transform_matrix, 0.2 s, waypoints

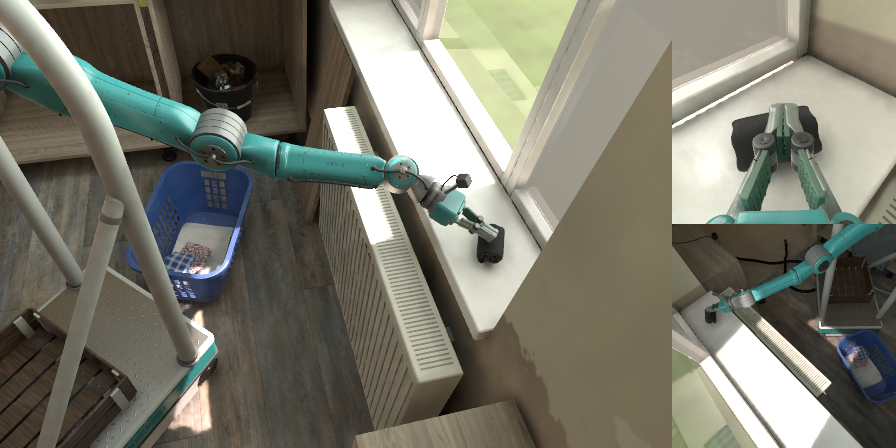R 686 -938 966, 6 -96 -28, -100 -7 0, 0. Camera -91 -977 1813, 56 30 -77, 53 -85 5
matrix: 0.020 -0.998 0.064 0.686 -0.281 -0.067 -0.957 -0.938 0.960 0.001 -0.282 0.966; gripper: 0.000

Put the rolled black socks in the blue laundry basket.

matrix: 0.021 -0.998 0.062 0.693 -0.286 -0.066 -0.956 -0.933 0.958 0.002 -0.287 0.962
